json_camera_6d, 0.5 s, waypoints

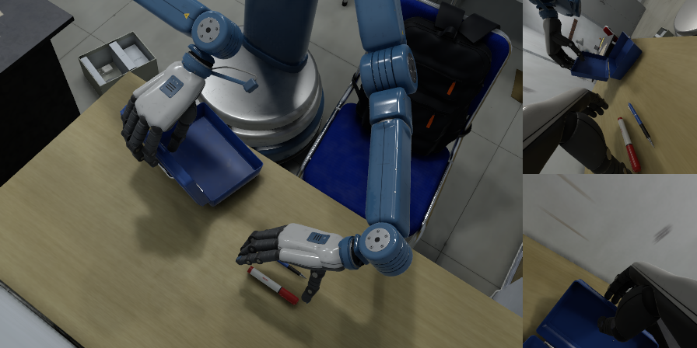R -214 -50 1120, -26 63 73, -64 45 -62, 40, tips 21 36 177, 30 97 178, 6 98 178, -18 98 173, -39 100 155. L 41 223 1152, -43 67 61, 79 60 -11, 136, tips 22 11 176, 30 -154 173, 6 -150 177, -18 -153 171, -40 -150 144. Camera 1177, 7 -48 -87
{"right": {"position": [-0.214, -0.050, 1.120], "rotation": [0.720, 0.631, -0.291, -0.645, 0.451, -0.617], "gripper": 0.040, "thumb": [0.021, 0.036, 0.177], "index": [0.030, 0.097, 0.178], "middle": [0.006, 0.098, 0.178], "ring": [-0.018, 0.098, 0.173], "little": [-0.039, 0.100, 0.155]}, "left": {"position": [0.041, 0.223, 1.152], "rotation": [0.436, -0.436, 0.787, 0.793, 0.600, -0.107], "gripper": 0.136, "thumb": [0.022, 0.011, 0.176], "index": [0.030, -0.154, 0.173], "middle": [0.006, -0.150, 0.177], "ring": [-0.018, -0.153, 0.171], "little": [-0.040, -0.150, 0.144]}}

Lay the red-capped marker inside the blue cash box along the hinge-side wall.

{"right": {"position": [-0.214, -0.050, 1.120], "rotation": [0.720, 0.631, -0.290, -0.645, 0.451, -0.617], "gripper": 0.040, "thumb": [0.021, 0.036, 0.177], "index": [0.030, 0.097, 0.178], "middle": [0.006, 0.097, 0.178], "ring": [-0.018, 0.098, 0.173], "little": [-0.039, 0.101, 0.155]}, "left": {"position": [0.041, 0.228, 1.151], "rotation": [0.446, -0.397, 0.802, 0.787, 0.600, -0.141], "gripper": 0.136, "thumb": [0.022, 0.019, 0.173], "index": [0.030, -0.152, 0.175], "middle": [0.006, -0.152, 0.177], "ring": [-0.018, -0.153, 0.172], "little": [-0.040, -0.150, 0.144]}}
